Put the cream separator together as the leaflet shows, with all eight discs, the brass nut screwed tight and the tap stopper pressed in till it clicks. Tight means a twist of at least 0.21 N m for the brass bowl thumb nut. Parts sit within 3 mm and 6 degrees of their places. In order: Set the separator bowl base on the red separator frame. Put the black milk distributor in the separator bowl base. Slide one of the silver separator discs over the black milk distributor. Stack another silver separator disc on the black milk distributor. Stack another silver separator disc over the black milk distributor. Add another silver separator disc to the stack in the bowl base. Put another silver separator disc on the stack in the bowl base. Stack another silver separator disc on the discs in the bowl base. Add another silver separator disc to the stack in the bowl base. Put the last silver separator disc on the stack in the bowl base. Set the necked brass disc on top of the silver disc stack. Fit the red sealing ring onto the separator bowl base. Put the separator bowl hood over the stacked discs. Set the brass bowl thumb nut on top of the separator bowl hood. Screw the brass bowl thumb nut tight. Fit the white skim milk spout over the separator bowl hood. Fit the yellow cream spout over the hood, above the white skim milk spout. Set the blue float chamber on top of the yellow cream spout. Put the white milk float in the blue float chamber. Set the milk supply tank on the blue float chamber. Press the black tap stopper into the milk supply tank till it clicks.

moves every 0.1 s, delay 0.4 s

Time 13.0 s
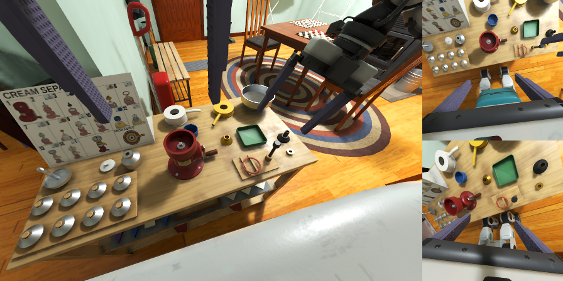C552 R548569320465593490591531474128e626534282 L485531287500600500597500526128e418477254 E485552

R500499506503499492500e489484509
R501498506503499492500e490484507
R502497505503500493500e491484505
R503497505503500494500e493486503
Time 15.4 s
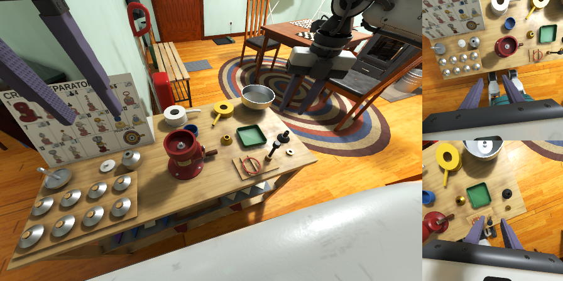C552 R568579342500600500597500475046e620523289 L452539291501600500596499529047e394488246 E485552

R521539516501503499500 L453522506500498501500e482521484
R517539512 L453523507500497500500e484520485
R511533508501501500500 L453523507500497500500e486519486
R505524504501501500500 L453524506500498501500e488518487
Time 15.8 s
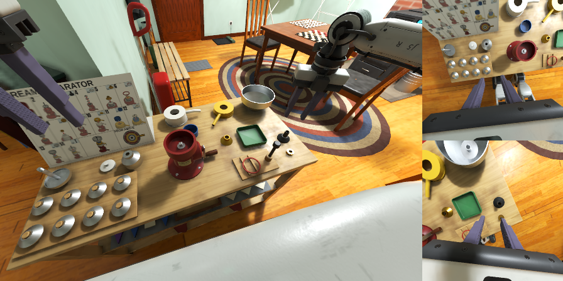C552 R580594351500600500596500471046e621528288 L431548294501600500595500532046e382498239 E485552

R501513501 L454525506501498501500e490517488
L454525506501497501500e492515490
L455526506500497501500
L455528506500498501500
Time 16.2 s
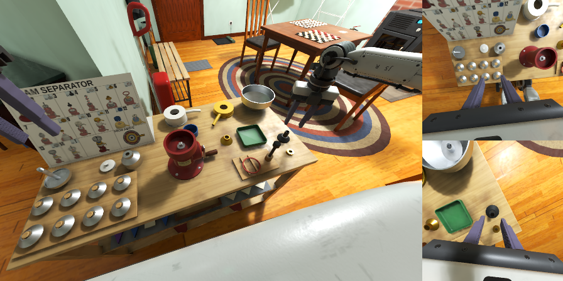C552 R588610356500600500595500468046e621532289 L410558297501600500593499536046e375507232 E485552

L456529506501498501500
L457530506501498501500
L459532506500498501500
L461535506500498501500
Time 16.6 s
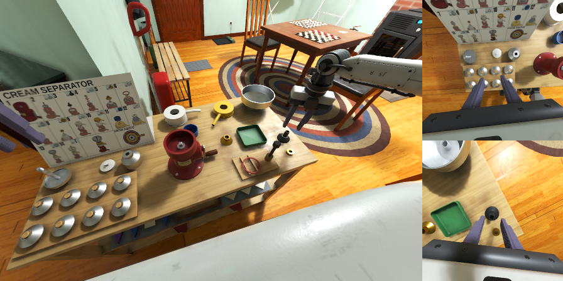C552 R588614357500600500595500468046e620532290 L389570300501600500592499539046e371514228 E485552

L465537505501498501500
L471538504e500508505
L481534504e500508506
L490527503e500507505
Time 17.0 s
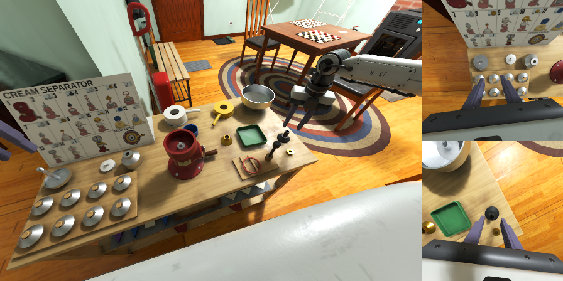C552 R588614357500600500595500468046e620532290 L370584302501600499591500542046e369520228 E485552

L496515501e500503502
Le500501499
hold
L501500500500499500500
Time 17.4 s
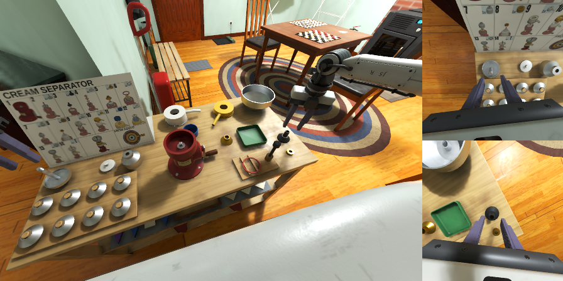C552 R588614357500600500595500468046e621532290 L357600304500600500590500544046e369525230 E485552

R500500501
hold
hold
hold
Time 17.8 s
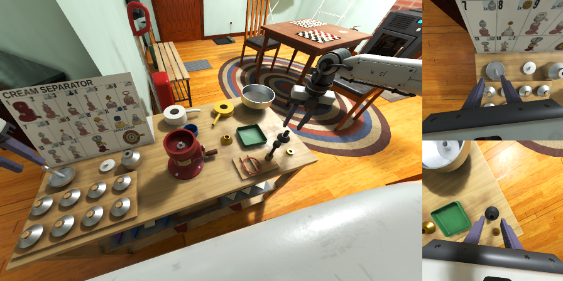C552 R588613357500600500595500468046e620532290 L356603304500600500590500544046e369526231 E485552

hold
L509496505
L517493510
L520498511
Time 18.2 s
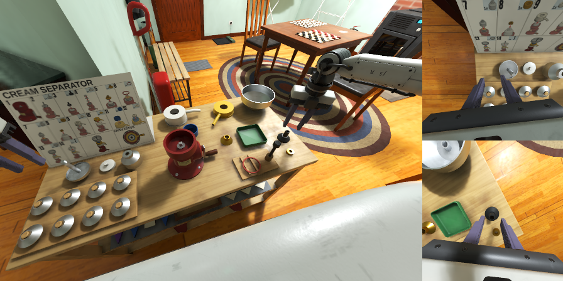C552 R588613357500600500595500468046e620532290 L356604304500600500590500544046e369526231 E485552

L518506509
L510506505
hold
L501500500
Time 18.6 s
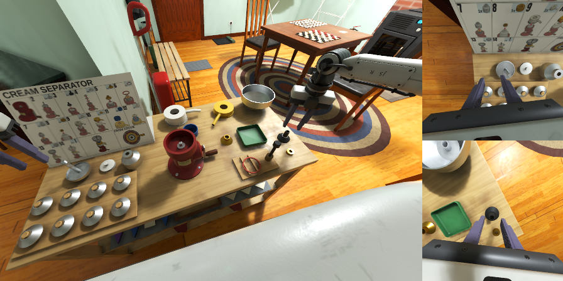C552 R588613357500600500595500468046e620532290 L361602307500600500590500544046e370525233 E485552

hold
L501499501
L506497503
L512495505
L515499506
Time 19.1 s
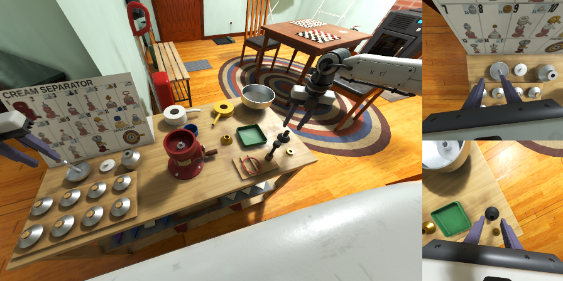C552 R588613357500600500595500468046e620532290 L365604309500600500590500544046e370525235 E485552

L514503506
L508504504
hold
hold
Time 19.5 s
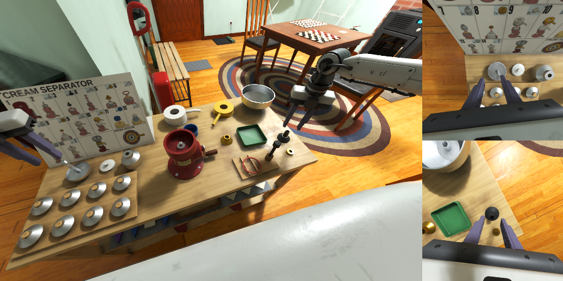C552 R588613357500600500595500468046e620532290 L368603310500600500590500544046e371525236 E485552

hold
L500508500
L500517499
L499524499
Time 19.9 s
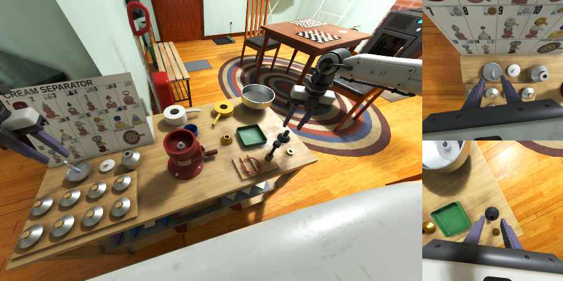C552 R588613357500600500595500468046e620532290 L371603312500600500590500544046e372525237 E485552

L499525500
L500521501
L500515500
L500508500
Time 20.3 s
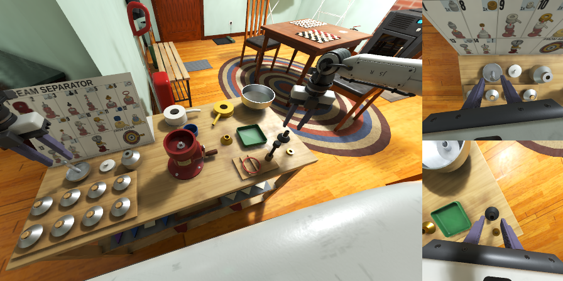C552 R588613357500600500595500468046e620532290 L371608311500600500590500544046e371526238 E485552

hold
hold
L500500500
L500500500500500500460
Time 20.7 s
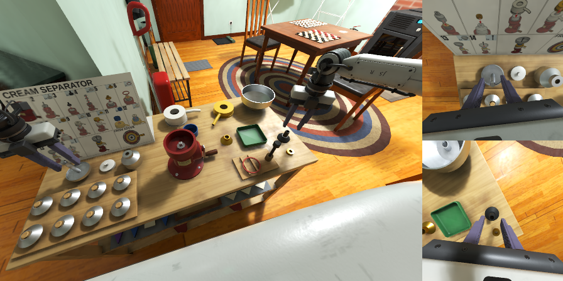C552 R588613357500600500595500468046e620532290 L371617311500600500590500544046e372530239 E485552

L500500500500500500460
L500500500500500500460
hold
L500500500500500500460
L500500500500500500477
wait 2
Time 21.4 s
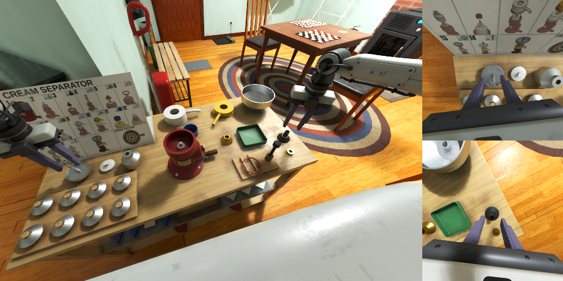C552 R588613357500600500595500468046e620532290 L371617312500600500590500544023e372530239 E485552

L500498500
L501488500
L504475501500501500500
L514465502500504500500e501484498
L525461502500507500500e502482499
L536462504500510500500e504483503
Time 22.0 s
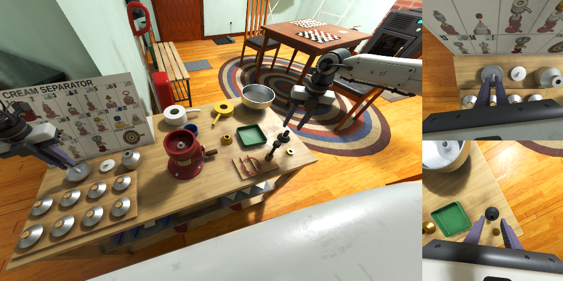C552 R588613357500600500595500468046e620532290 L371615311500600500590500544013e372529239 E485552

L543467505499513500500
L546472505499515500500
L548475506500516499500
L549478506500516499500
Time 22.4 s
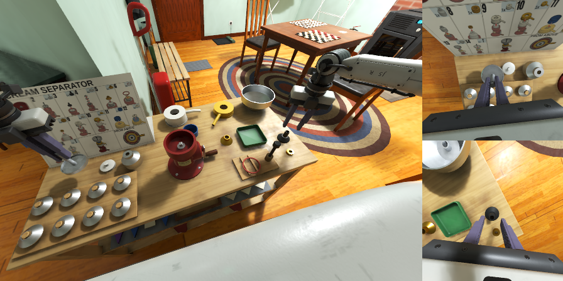C552 R588614357500600500595500468046e620532290 L379601312500600501593500537013e372524238 E485552

L550480506500517499500e514486519
L551481506500518500500e517485521
L551483506500518500500e518488522
L552485506500518499500e520490523
